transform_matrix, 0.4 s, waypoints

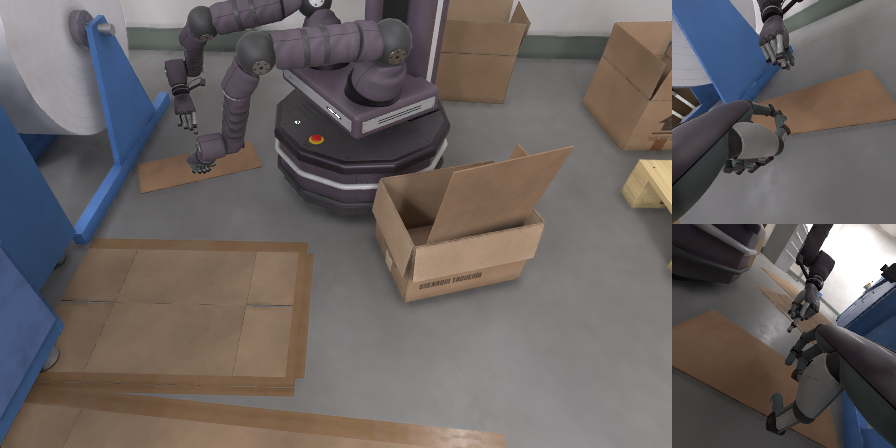R 467 -434 94, 6 27 -96, 21 94 27, 27, tips 15 11 122, 15 72 122, 6 35 80, -9 32 71, -22 32 63. L 510 -170 83, -13 -12 -98, -22 97 -8, 0, tips 34 -89 105, 30 -118 140, 5 -31 67, -9 -29 61, -21 -30 57. Camera 822 1099 1081, -39 -59 -71, -84 55 0
right matrix: -0.976 0.209 0.055 0.467 0.216 0.939 0.267 -0.434 0.004 0.272 -0.962 0.094; gripper: 0.027; thumb: 0.015 0.011 0.122; index: 0.015 0.072 0.122; middle: 0.006 0.035 0.080; ring: -0.009 0.032 0.071; little: -0.022 0.032 0.063
left matrix: -0.967 -0.217 -0.131 0.510 -0.203 0.972 -0.115 -0.170 0.153 -0.085 -0.985 0.083; gripper: 0.000; thumb: 0.034 -0.089 0.105; index: 0.030 -0.118 0.140; middle: 0.005 -0.031 0.067; ring: -0.009 -0.029 0.061; little: -0.021 -0.030 0.057

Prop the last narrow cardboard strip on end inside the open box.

right matrix: -0.978 0.201 0.056 0.467 0.208 0.939 0.275 -0.431 0.003 0.281 -0.960 0.043; thumb: 0.016 0.011 0.122; index: 0.015 0.071 0.122; ring: -0.009 0.032 0.070; little: -0.022 0.032 0.062
left matrix: -0.967 -0.217 -0.132 0.508 -0.203 0.972 -0.115 -0.170 0.153 -0.084 -0.985 0.039
